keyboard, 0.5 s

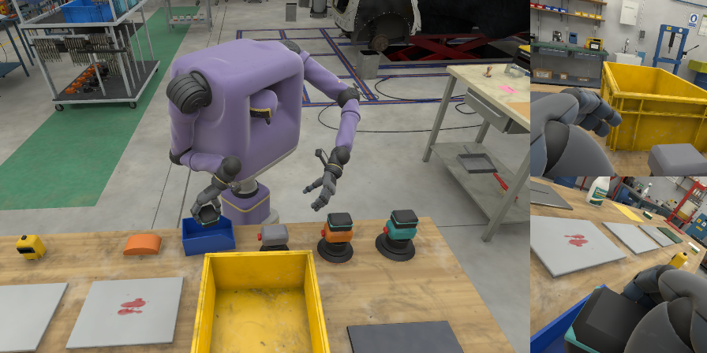R -214 823 846, -4 98 -19, -91 -11 -39, 54, tips 17 5 106, 26 74 106, 7 74 106. L 148 764 871, -74 62 -27, -23 15 96, 83, tips 17 11 104, 26 -92 107, 7 -92 107. Camera 1828, -1 61 79, 100 1 0

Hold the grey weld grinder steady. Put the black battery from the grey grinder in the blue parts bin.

R> x15 L> a1 s1
